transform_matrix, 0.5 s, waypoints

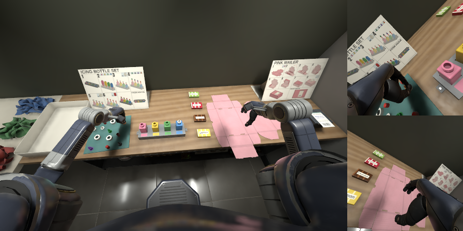R 410 -401 217, 0 0 -100, 97 -26 0, 68, tips 15 5 125, 24 88 125, 6 89 125, -10 41 66, -21 39 60. L 511 275 110, 1 0 -100, -98 19 -1, 0, tips 14 -35 124, 16 -56 126, 7 -44 64, -10 -41 57, -21 -40 52. Base. Camera 104 -5 711, 57 -4 -82, -7 -100 0
right matrix: 0.257 0.966 0.002 0.410 0.966 -0.257 -0.002 -0.401 -0.001 0.003 -1.000 0.217; gripper: 0.068; thumb: 0.015 0.005 0.125; index: 0.024 0.088 0.125; middle: 0.006 0.089 0.125; ring: -0.010 0.041 0.066; little: -0.021 0.039 0.060
left matrix: -0.192 -0.981 0.006 0.511 -0.981 0.192 -0.001 0.275 0.000 -0.006 -1.000 0.110; gripper: 0.000; thumb: 0.014 -0.035 0.124; index: 0.016 -0.056 0.126; middle: 0.007 -0.044 0.064; ring: -0.010 -0.041 0.057; little: -0.021 -0.040 0.052
base: 0.000 0.000 0.000

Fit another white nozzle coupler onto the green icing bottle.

right matrix: 0.257 0.966 0.002 0.410 0.966 -0.257 -0.001 -0.401 -0.001 0.002 -1.000 0.217; thumb: 0.015 0.006 0.124; index: 0.024 0.089 0.125
left matrix: -0.239 -0.971 -0.003 0.496 -0.971 0.239 0.003 0.167 -0.003 0.004 -1.000 0.151; thumb: 0.016 -0.045 0.121; index: 0.018 -0.046 0.122; middle: 0.007 -0.045 0.062; ring: -0.010 -0.042 0.056; little: -0.021 -0.041 0.052
